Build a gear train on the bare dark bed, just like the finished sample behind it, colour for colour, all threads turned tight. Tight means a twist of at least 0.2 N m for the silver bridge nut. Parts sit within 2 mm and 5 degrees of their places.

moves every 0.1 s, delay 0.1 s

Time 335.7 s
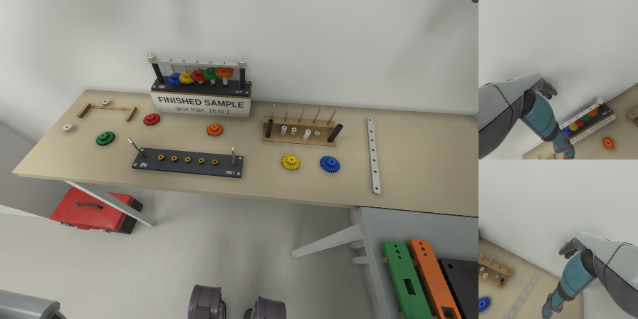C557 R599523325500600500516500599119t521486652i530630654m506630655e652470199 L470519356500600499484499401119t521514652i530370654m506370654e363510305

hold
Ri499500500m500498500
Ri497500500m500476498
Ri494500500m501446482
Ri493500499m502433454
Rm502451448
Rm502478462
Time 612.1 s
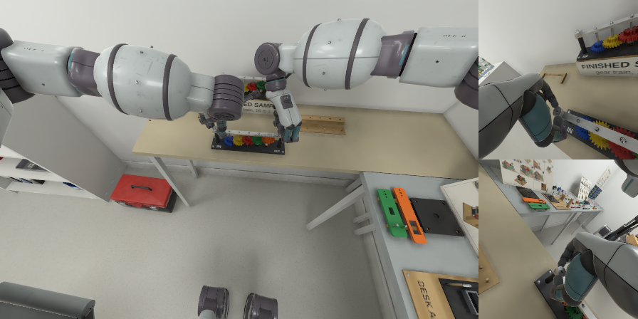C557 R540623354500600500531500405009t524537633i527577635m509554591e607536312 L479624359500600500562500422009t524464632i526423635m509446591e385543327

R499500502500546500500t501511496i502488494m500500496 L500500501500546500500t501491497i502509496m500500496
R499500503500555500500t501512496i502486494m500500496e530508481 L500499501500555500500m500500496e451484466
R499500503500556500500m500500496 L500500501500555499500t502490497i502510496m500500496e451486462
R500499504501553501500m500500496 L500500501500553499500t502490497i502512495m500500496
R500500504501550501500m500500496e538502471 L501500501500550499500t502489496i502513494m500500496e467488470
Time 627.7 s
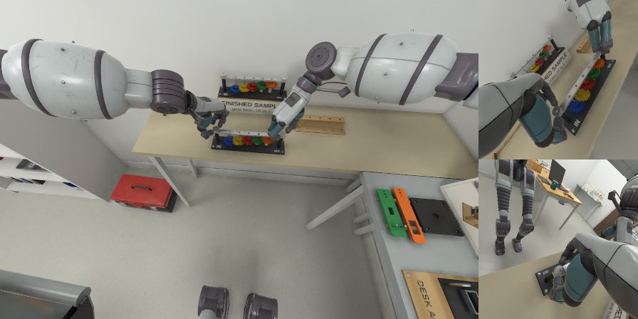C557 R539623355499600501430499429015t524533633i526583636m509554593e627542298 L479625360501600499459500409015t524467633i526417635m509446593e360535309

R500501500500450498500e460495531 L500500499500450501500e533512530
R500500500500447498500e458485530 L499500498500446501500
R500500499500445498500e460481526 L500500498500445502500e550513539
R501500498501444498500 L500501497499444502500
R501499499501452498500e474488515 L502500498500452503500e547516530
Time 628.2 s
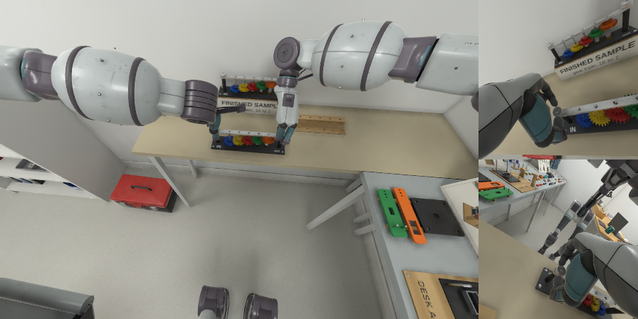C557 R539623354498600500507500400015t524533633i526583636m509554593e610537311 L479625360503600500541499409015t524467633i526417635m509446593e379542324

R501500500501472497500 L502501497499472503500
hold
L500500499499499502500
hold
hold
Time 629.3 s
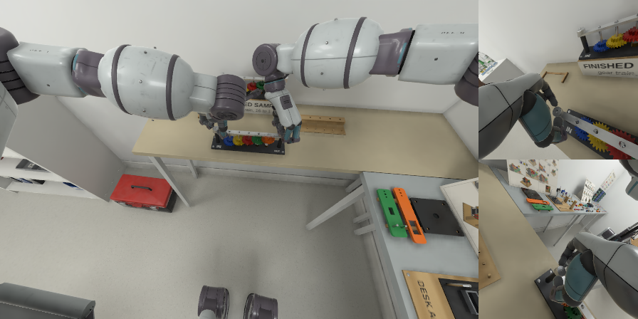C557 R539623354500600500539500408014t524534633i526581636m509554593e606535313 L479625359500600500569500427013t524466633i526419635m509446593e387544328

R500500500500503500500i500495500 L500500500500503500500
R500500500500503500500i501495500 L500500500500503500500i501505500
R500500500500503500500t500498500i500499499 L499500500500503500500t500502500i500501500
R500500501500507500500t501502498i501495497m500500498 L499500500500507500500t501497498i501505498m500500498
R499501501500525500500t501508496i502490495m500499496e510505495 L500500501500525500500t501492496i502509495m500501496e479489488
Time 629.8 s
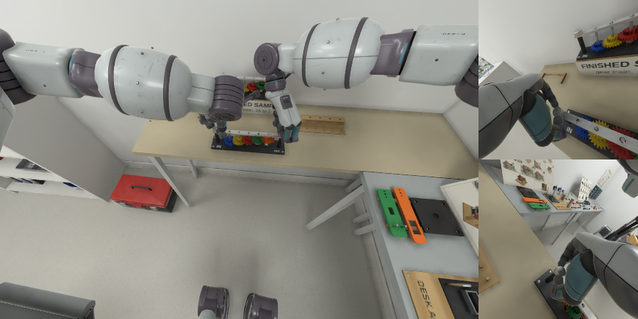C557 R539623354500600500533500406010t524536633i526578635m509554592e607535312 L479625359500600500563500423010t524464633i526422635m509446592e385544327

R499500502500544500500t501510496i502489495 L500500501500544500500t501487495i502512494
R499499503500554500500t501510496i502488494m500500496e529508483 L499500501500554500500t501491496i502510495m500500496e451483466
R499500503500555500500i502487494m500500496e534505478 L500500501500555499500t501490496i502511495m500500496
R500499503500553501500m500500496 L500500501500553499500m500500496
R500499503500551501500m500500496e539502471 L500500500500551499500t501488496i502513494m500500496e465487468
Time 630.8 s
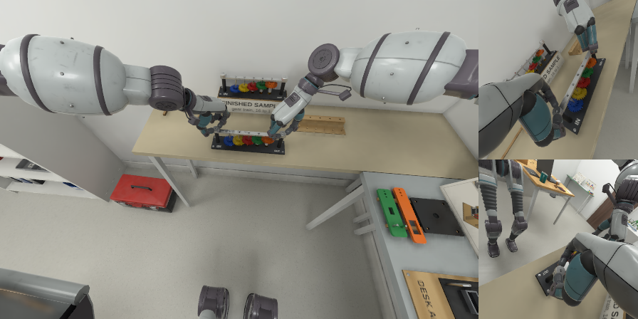C557 R539624355501600499404501471007t526538632i526577635m509554580e635537291 L479625361499600500420499440006t524461632i526422635m509446580e359529307

R501499503501525501500 L501501500500524499500i503514493m500498499
R501498503501523501500e514491485 L500501501500523500500
R501498503501523501500 L500501501499523500500e505503505
R501498503501524501500 L500501501499524500500
R501498503500526500500t499512496i503486494m500501499e508481489 L500501500500525500500
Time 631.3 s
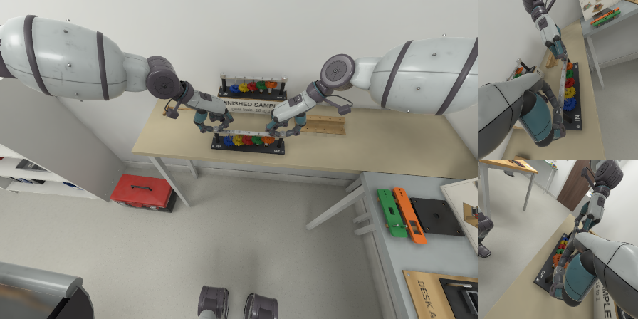C557 R539623355500600500400500509008t526538632i527577635m509555579e642532283 L480624361500600500403500474007t524461632i527423635m509444579e362523309

R501498503500527500500 L501501500500526501500e504520506
R502499502501528500500e502467494 L501501500500527501500
R502499501501526500500 L500501500499526500500
R502499501500524500500e496472499 L500501500499525500500e513511512
R501499501500522500500e501490497 L500501500500523500500e509504508
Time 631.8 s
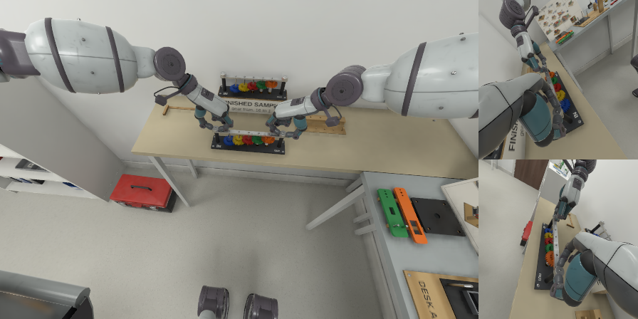C557 R540623355500600500415501553008t525537633i528576636m509556578e643518281 L481624361500600500402500520007t524461632i527423635m509444579e366532314

R501500500500521500500e506507494 L500501500500522501500e506502506
R501500500500522500500 L500501500500521501500
R501500500500524500500 L500501500499524501500
R501500500500528500500 L500501500500529501500e522505517
R501500500500532500500 L500502500500532501500
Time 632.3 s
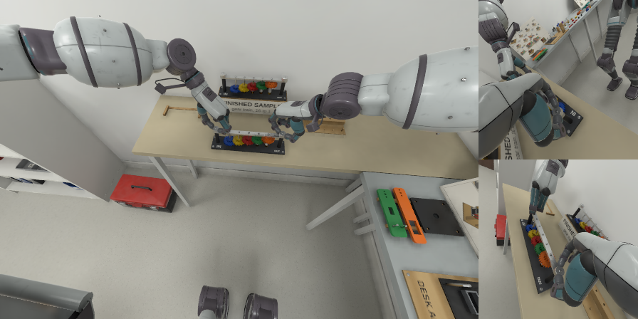C557 R540623355500600499450500586008t524537633i528576636m509556578e646525278 L481625361501600501423501564007t524461632i527423635m509444579e374536320

R501500500500535499500e497521506 L500502499500534502500e530501521
R501500500500540499500 L500502499500540502500
R501500500500545499500e482515523 L500502499500546502500e540499524
R501500500500550499500e473513532 L500502499500550502500e542496523
R500500500500554499500e464512539 L499502498500553502500
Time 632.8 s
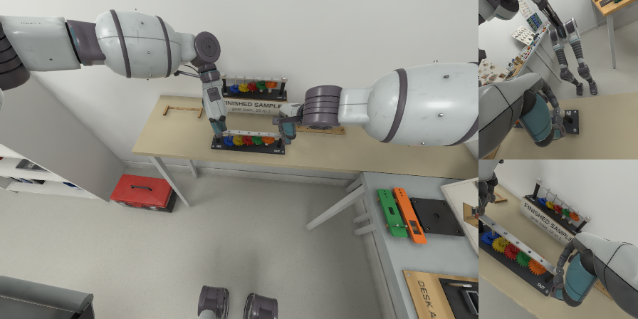C557 R541623355499600500516500599009t524537633i528576636m509556578e640535286 L481624360501600500481500598007t524462633i527423635m509444579e391536331

R500500499499556499500 L499502498501555502500
R499499499499554499500t502514494e457517538 L499502499501555502500e534492514
R499500499499538498500 L499502499501538502500
L499501500500517502500
hold
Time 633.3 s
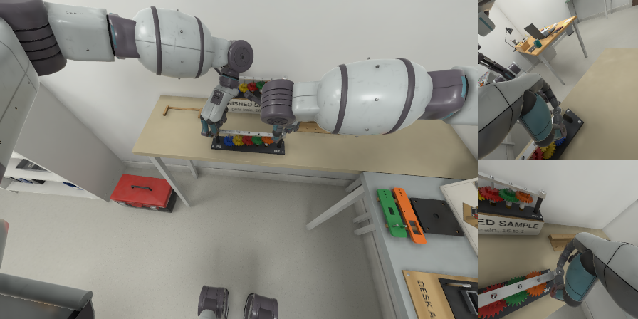C557 R541623354499600501578500562009t524537633i528575636m509556578e625542300 L481625359501600499552500586008t525462633i527423635m509444579e405534337

R500500501499500499500
hold
Rt502512496i501489494 Lt501490496i502511494
R500500501499499500500t501505498i500495497 L499502501501499500500t500496499i500505498
R500500501499498501500t500499500i500501500 L499502501501498500500t500501500i500500501
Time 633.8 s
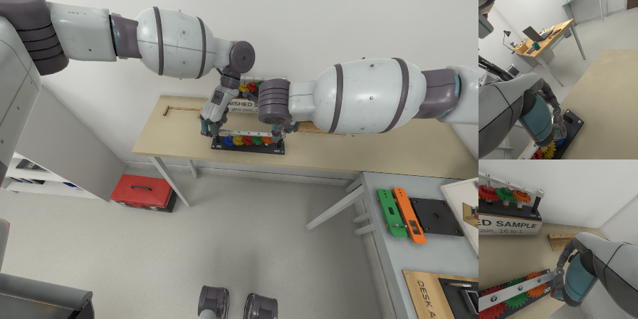C557 R540623354500600501578499562009t524536633i528575636m509556578e624542300 L481625359500600500551500586008t525462633i527423635m509444579e405534337

R500500501499496501500 L499501501501497500500i500499500
R500500501499494500500t500499500 L500501501500494500500t500501500
R500500501499481500500i500501500e513490490 L500501501500481500500t500501500i500499499e492502497
R500501501499465501500t500498499i500503500 L500501502500466500500t500503500i500498500
R501501501499455501500t500494501i499507500m500499503e534484469 L501501502500456500500t501505501i500496500e473506489
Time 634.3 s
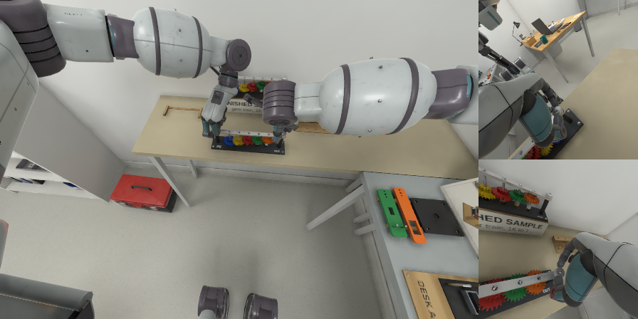C557 R540623355500600500559500581013t524534634i528578636m509556578e630539296 L481625359500600500528500596011t525465633i527421635m509444579e401535335

R501501500500453501500t500495500i498506499m500498508 L502500501500453499500t501504500i500496500
R500500500500452502500t500496499m500498509e534485465 L501499503500452499500t500501500m500501503e464503482
R499501500500452502500t500501499m500499509 L499500503500452499500t499499500i499498500m500501507
R499500501500453502500t500503500m500501507e523484472 L499499503500453498500m500500507e460500477
R499500500499455502500t500504500m500501505 L499499502501455498500i499500500m500500508
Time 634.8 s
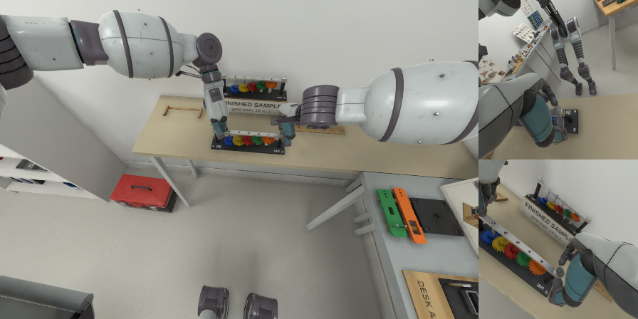C557 R540624355502600500481501598018t524530633i526584635m509554590e644532281 L481625360498600500448499585016t525467633i526417635m509445585e384537327

R499498500500466502500 L499498502501467498500m500500507
L499499500500484498500
Lm500500503
R501501501499499502500 Lt499500500
hold
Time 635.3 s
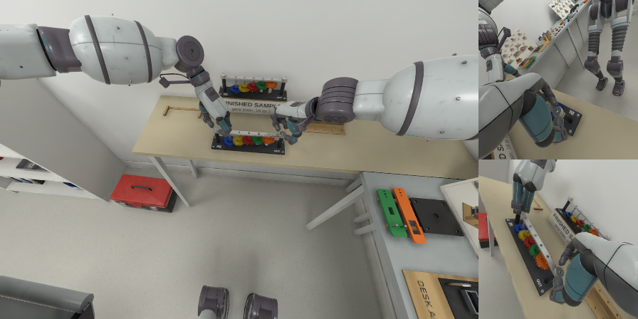C557 R540623355500600500452500588016t524533633i526584635m509554592e646528278 L481625361500600500425500566015t524467633i526417635m509445592e376537322

L500500500
hold
hold
hold
R500501499
hold
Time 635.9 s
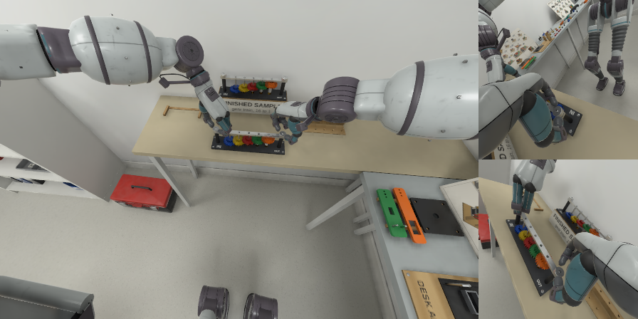C557 R540623355500600500452500588016t524533633i526584635m509554592e646528278 L481625361500600500425500566015t524467633i526417635m509445592e376537322

hold
Rt500499500
Rt500502500i500496500 Lt500496500i500504500
Rt500504500i500495500 Lt500495500i500505500
Ri500495500 Li500505500
Rt500499500i500495500 Lt501500500i501505500
R500499500500501500500i500495500 Lt500503500i500501500
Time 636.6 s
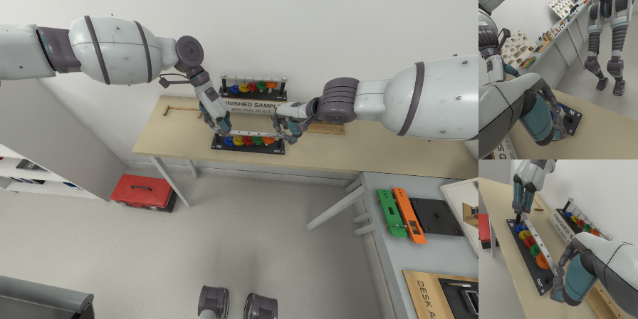C557 R540623355500600500452500588012t524535633i526579635m509554592e646528278 L481625361500600500425500566010t524464633i526421636m509445592e376537322

Ri500498500 L500501500500501500500t501495498i501506497m500500499
R500500500500501500500t501506498i501494497m500500499 Lt501487494i502512493m500501496e501496501
R500501500500501500500t502514495i503488493m500500496 L500500500500501500500t502482492i504517490
R500500500500502500500t502519492i503483490e498498502 L500499500500502500500i503516492m500500496
R499499500500502500500t502517493m500500496 L500499500500503500500t502483494i503518492m500500496
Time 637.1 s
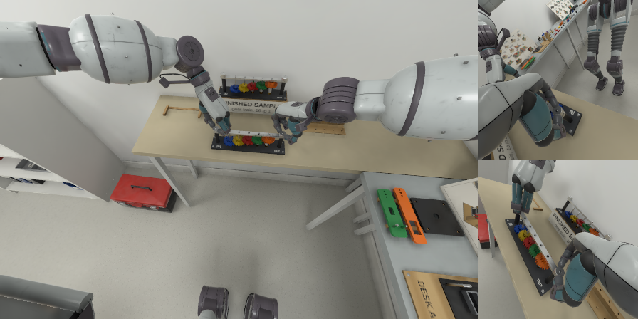C557 R540623355500600499454500589009t524536632i527575635m509555590e646528278 L481625361500600500426500567007t524462632i527423634m509446589e377536323

R499499500500503500500t502518493i504483491m500500496 L499499499500504500500t502483493m500500496
R500499500500506500500m500500496 L500500499500506500500m500500496
R500500500500513500500i503482491m500500496 L500500499500513500500i504518490m500500496
R499500500500521500500m500500496 L500501499500521500500
R500500500500526499500e492511510 L500501498500526501500m500500496e523500515
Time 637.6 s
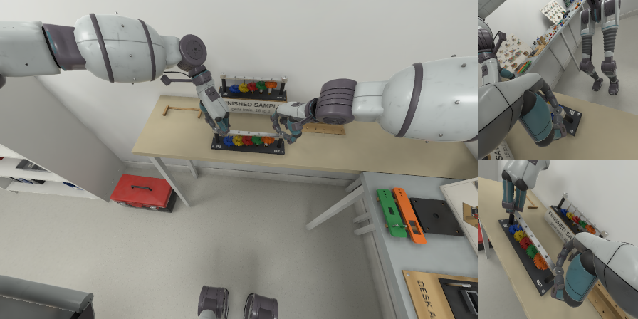C557 R540623355499600499467500594008t523537633i527575635m509555584e645531279 L482625361500600500436500577007t525462633i527424636m509446583e381537325

R501500500500527499500m500500496 L499501498500527501500
R500500500500527499500e486507517 L498501498500527501500
R500500500500526499500 L498501498500527501500m500498499
R500500500500526499500t503518492m500501499 L498501498500527501500e521497511
R500500500500527499500 L498501498500527501500
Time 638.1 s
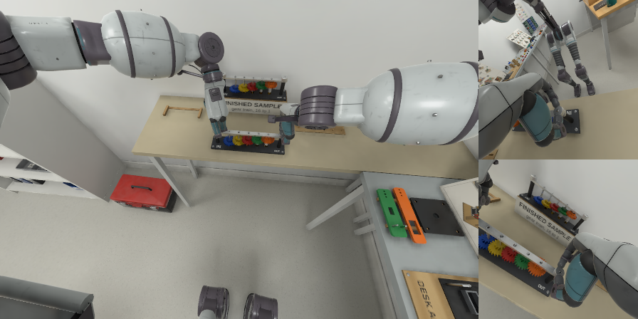C557 R540623355499600500518500598008t523537633i526575635m509555579e639536286 L482625360500600500483500598008t526462633i529424636m509444579e392537332

R500500500500527499500e480506521 L498501498500528501500e520495509
R500500500500526499500 L498501499500528500500
R499500500500526499500e479506520 L498501499500527501500
R499500500499527499500 L498501499501527501500
R499500500499527499500 L499501499501527501500e515493506
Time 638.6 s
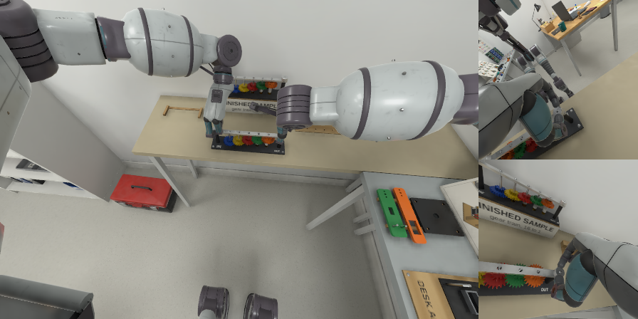C557 R540623354499600500561500579008t523537633i526575636m509556579e630540296 L481625359501600500530500595008t527462633i529424636m509444579e401536336

R499500500500525499500 L499501499500526501500
R499500500500516499500e486504511 L499501499500517501500
hold
hold
R500500500499501500500
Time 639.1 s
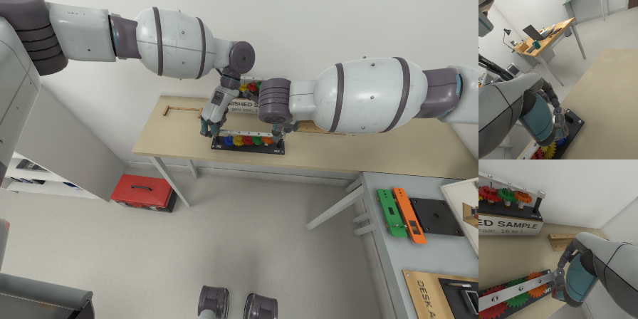C557 R540623354500600501578500563008t521537633i526575636m509556579e624542300 L481625359500600500551500586008t529463633i529424636m509444579e405534337

hold
hold
R500500500500499500500t505514494i503486493 L499501501500500500500t498486494i501514492
Rt502505498i501495498 L499501501500499500500t499495498i500505498
R500500500500497500500t500499500i499500500 L499501501500497500500t500501500i500500501
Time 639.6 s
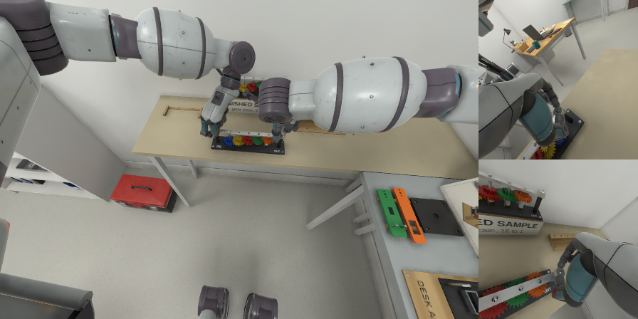C557 R540623354500600500577500564008t522537633i527575636m509556579e625542300 L481625359500600500551500586008t529463633i529424636m509444579e405534337

R500500501500494500500i499501500 L499501501499494500500i500499500
R500501501500480500500t500499500 L500502501499484500500t500501500e492503497
R500501502500465501500t500499500i500501500e526487478 L501501501500473500500t500501500i500499499
R501500501500457501500t500497500i500503500 L501501502500466499500t500503501i500497500
R501500501500455501500t500494500i499508499m500499504e534486467 L501499502500465499500t499505500i499493499m500501504e477505490
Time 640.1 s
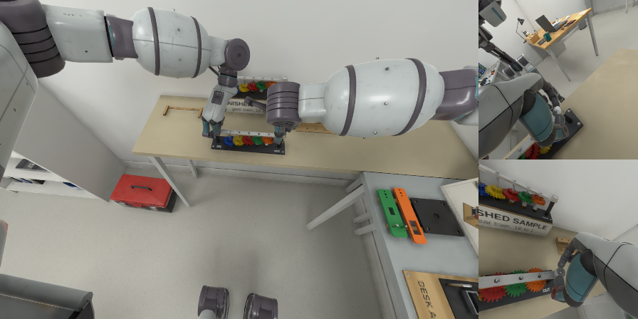C557 R540623355501600500544500590012t522534633i526578636m509556579e633538293 L481625359499600500519500598012t529465633i529421636m509444579e400536335

R501501500500455501500t501495500i499506499m500499508 L500500502500464499500t497504500i497494500m500502508
R500499501500458502500t502498500m500498509e528488469 L501499502500467499500t496501500i497497500m500502509e475502488
R501500501500473502500t502502500m500500508 L500500501500478499500t497498500i498500500m500501509
R501499501501489502500t501504500m500500506
Rt501503500 Lm500500504
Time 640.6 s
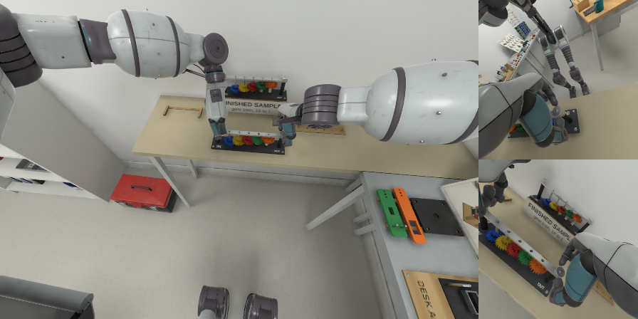C557 R540623355501600500489501599018t523531633i525584635m509554589e643533282 L481625360499600500475499597016t525468634i526416635m509446590e391537331

Rm500500502
Ri500498500m500500501 Lt500499500i500502500
Rt500504500i500495500 Lt500496500i500505500
Ri501495500 Li500505500
Rt500499500i501495500 Lt499496500i500505500
